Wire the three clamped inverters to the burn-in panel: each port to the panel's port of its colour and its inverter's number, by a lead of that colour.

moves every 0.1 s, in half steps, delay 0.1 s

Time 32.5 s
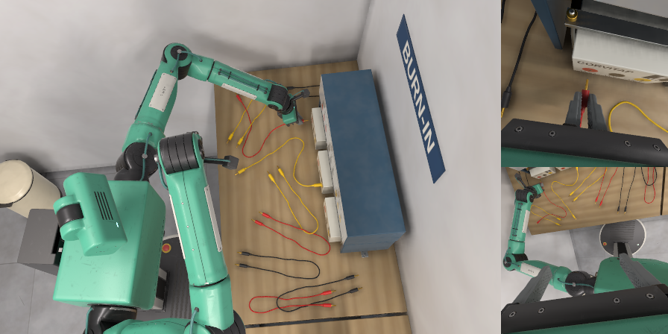C566 R453744354498597525508526404110e465736260 L519895467541591503509500400011e412808479

hold
L506496499500502500500
L516496496
L518496496
L516496498
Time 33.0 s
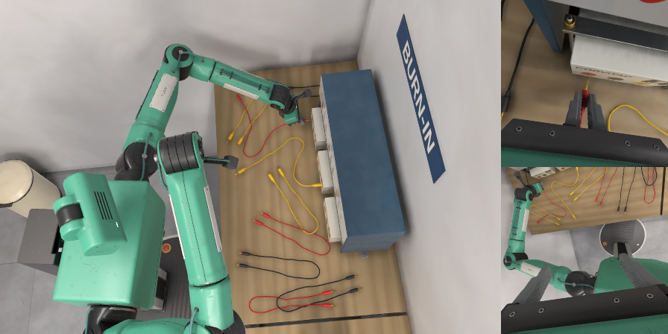C566 R453744354498597525508526404110e465736260 L522895467541591503508499400011e414809479

L518496500
L523496501
L529496500
L533496501
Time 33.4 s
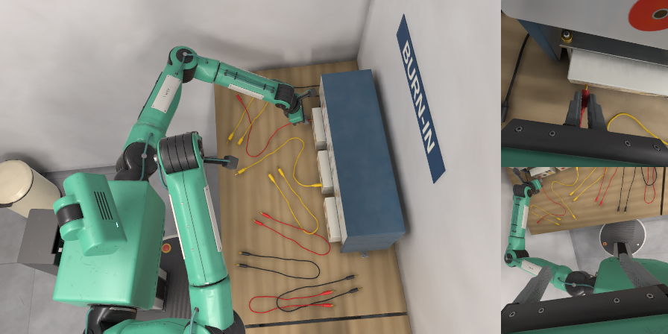C566 R452744354498597525508526404110e465736260 L527895467541591503508499400011e418812478

L525496501
L515496501501500496500
R502500498 L504494499
L494494499
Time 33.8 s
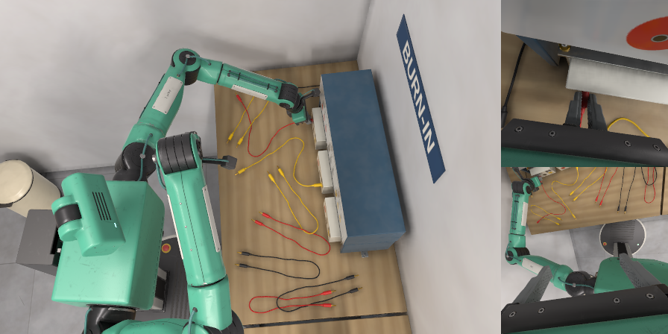C566 R452744354498597525508526404110e465736260 L528895467540592503508499400011e420812477

L493494497
hold
hold
hold
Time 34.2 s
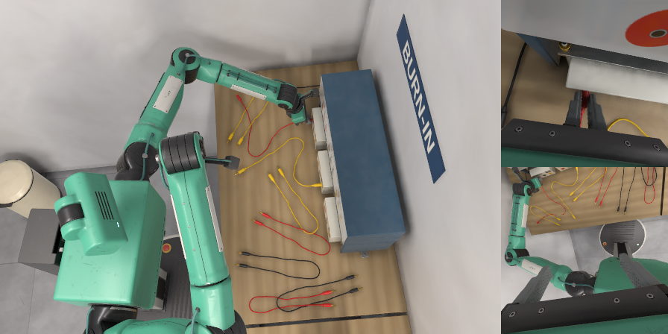C566 R453744354498597525508526404110e465736259 L528895467541591503508500400011e419812477

L495494497500500500517
hold
hold
L498498498
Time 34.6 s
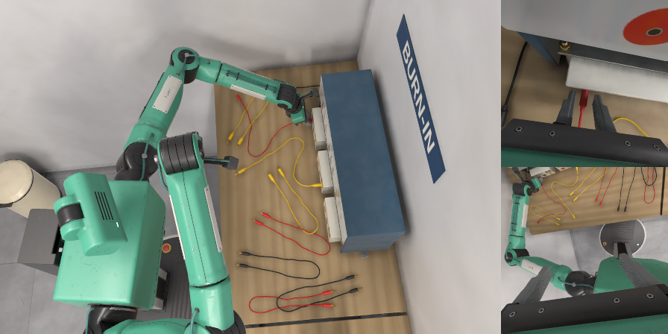C566 R452744354498597526508526404110e465736259 L527894467541591503508500400028e418812478

L498498498
L495490497
L489480498502504500500
L477462497505518505497
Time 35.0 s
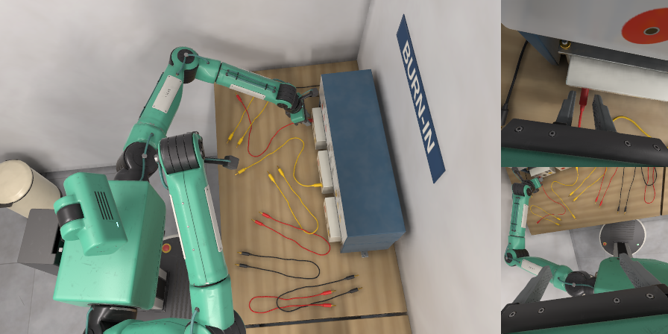C566 R453744354498597525508526404110e465736259 L526893467541591503507500400028e417811478

L464450494507534511500
L446450490510554516500
L429460485513570520500
L417476480511578520500
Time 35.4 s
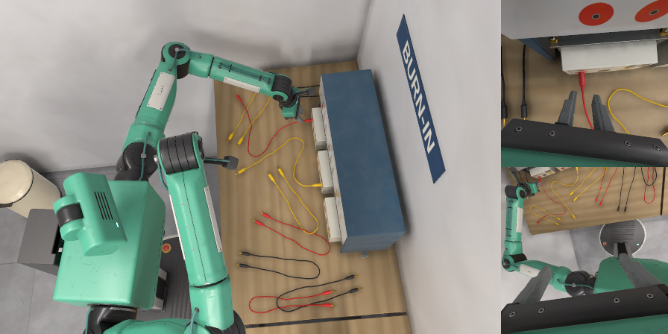C566 R453744354498597525508526404110e465736259 L515883465531595496469506405025e410805480

L410488475506582519500
L404496473502584516497
L401498471499584515500
L401498471494584512500
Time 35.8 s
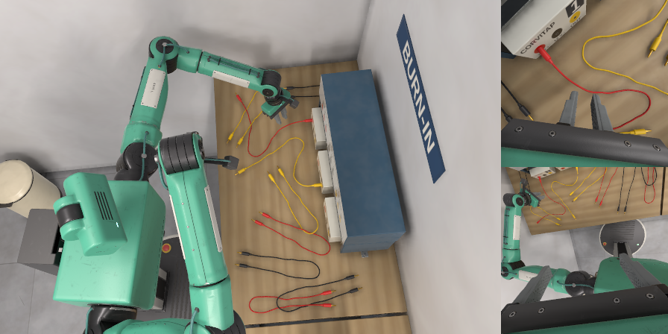C566 R453744354498597525508526404110e465736259 L496882460513598485419501441022e401800481

L403498471492584510500
L403500471487582507500
L404500473483582506500
L406502474480584502500
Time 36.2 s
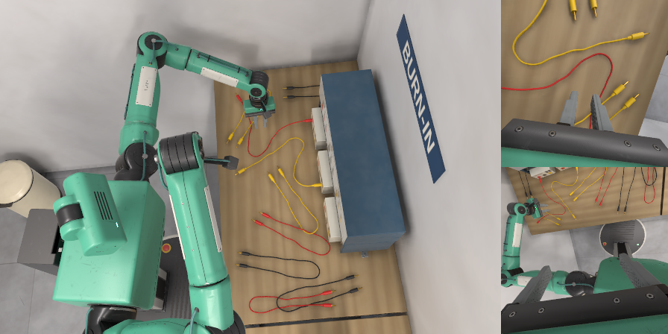C566 R453744354498597525508526404110e465736259 L475882454494596474400494500022e393795482

L414510474477580499500e480494501
L432524481477566499500
L454534486479550499500
L473534492487530499500
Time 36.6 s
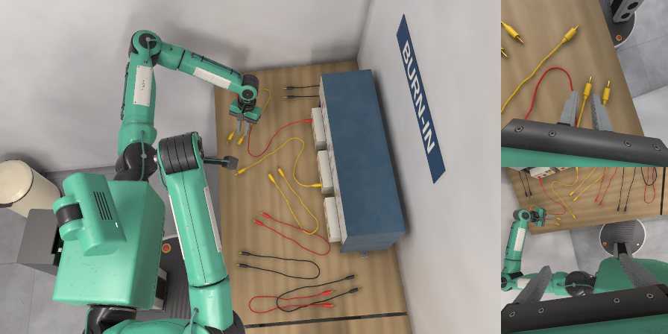C566 R452744354498597526508526404110e465736259 L460887450479591465413499549022e390794482

L489526496496512499500
L496512499500504500500
hold
hold
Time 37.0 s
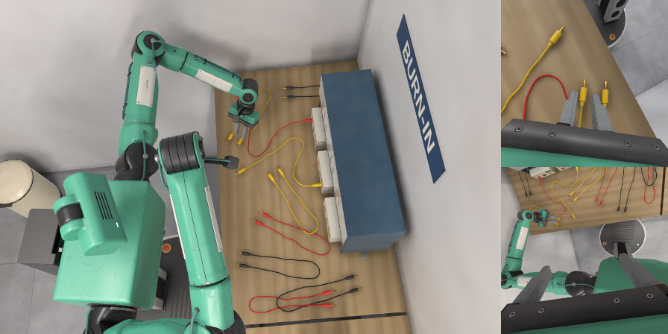C566 R453744354498597525508526404110e465736259 L459891450477591464416500554022e392795482

hold
L497510497500496500500
L496526493500494500500
L496540493502494500500
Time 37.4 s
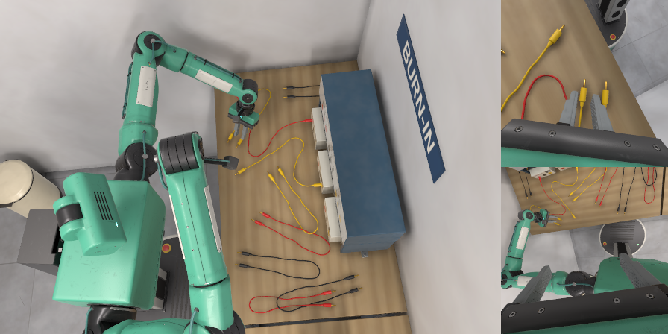C566 R453744354498597526508526404110e465736259 L459894449478590464414500552022e393795482

L497544495502496500500
L497532495
L497518497500498498478
hold
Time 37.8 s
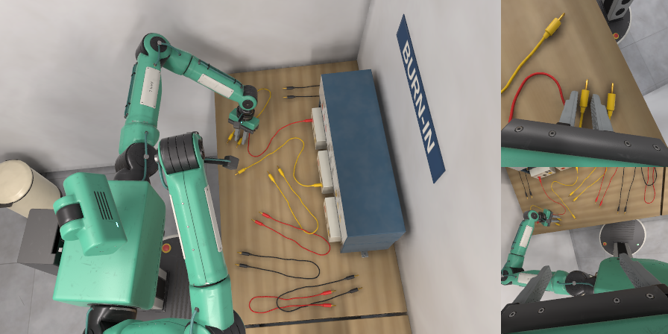C566 R453744354498597525508526404110e465736259 L459901449479591464413500550011e395798482

hold
hold
hold
L498492498
L500482498502498502500
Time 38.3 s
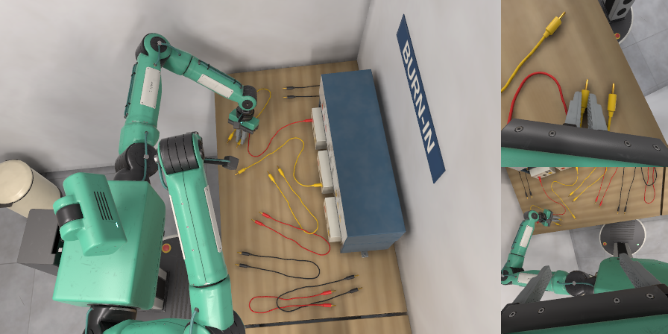C566 R453744354498597525508526404110e465736259 L459901449479591463413500550011e395797482

L508466498506486501500
L520454496511472502500
L534446494517452502500
L546446494521436503500
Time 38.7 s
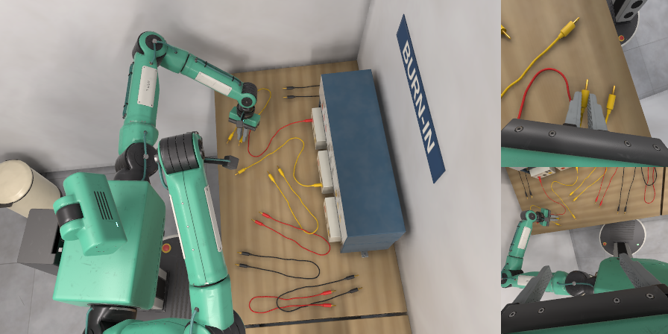C566 R452744354498597525508526404110e465736259 L464891448487594468403495524011e392795482

L555454491523426501500
L564464492520422498500
L570478490515420494500
L573490489511420493500
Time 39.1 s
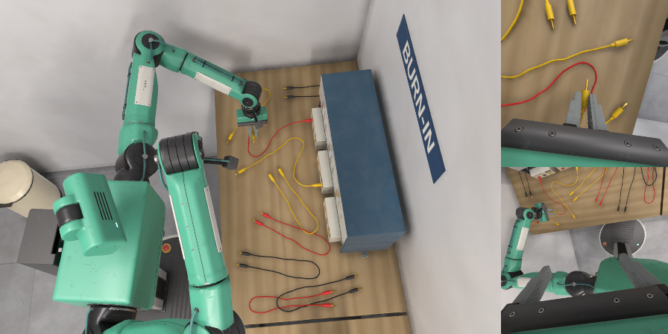C566 R453744354498597525508526404110e465736259 L477885447502598478404496473011e393795482

L578496490508420492500
L580496490506420490500
L577498489501420487500
L577498489499420486500
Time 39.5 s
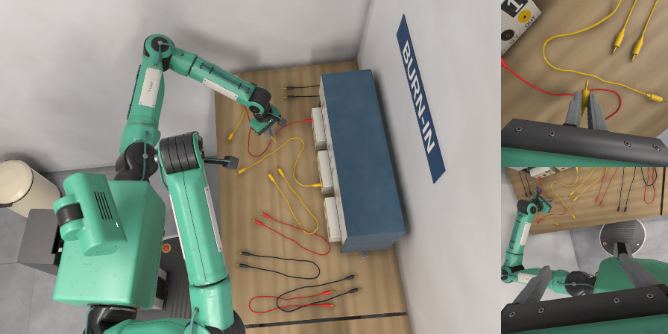C566 R453744354498597525508526404110e465736259 L494885445520597489436504423011e401801481

L575500489494422483500
L574504491492424481500
L567518495490432482500e545524492
L558532495490444484500
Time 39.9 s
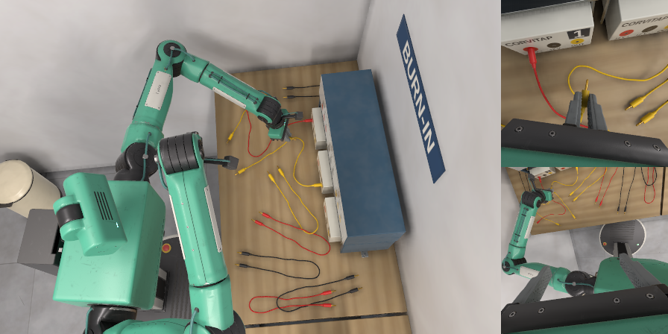C566 R453744354498597525508526404110e465736259 L511887444535594499487504401011e411807480

L549536497493462487500
L537538500494476491500
L525524502497486495500
L515508501
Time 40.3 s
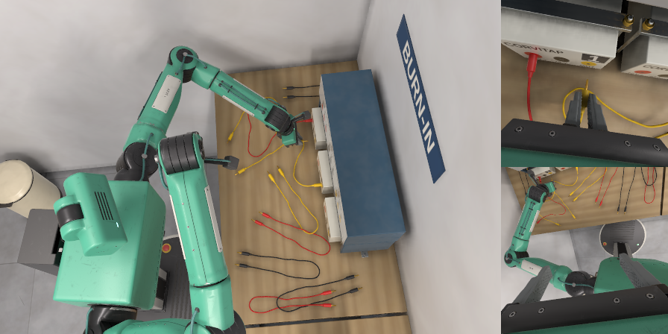C566 R453744354498597525508526404110e465736260 L520895444542591503508500400011e418812478

hold
hold
hold
hold
L510496500
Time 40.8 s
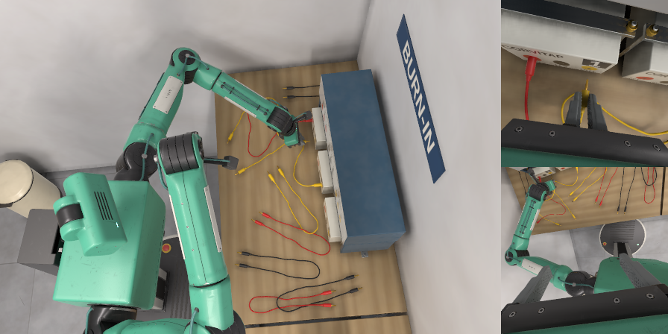C566 R453744354498597525508526404110e465736260 L521895444542591503508500400011e418812477

L520496499
L522496499
L518496500
L518496500
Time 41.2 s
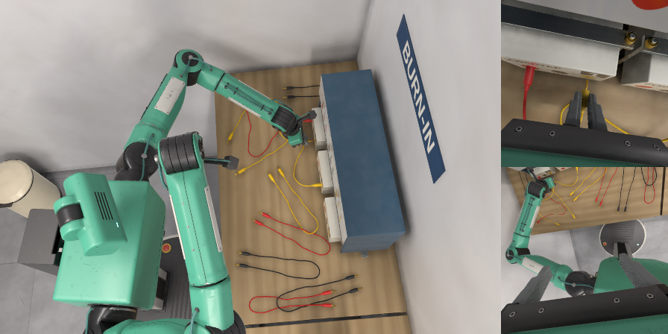C566 R453744354498597525508526404110e465736260 L525895445541591503508500400011e422814476

L522496499
L529496500
L535496500
L529496502
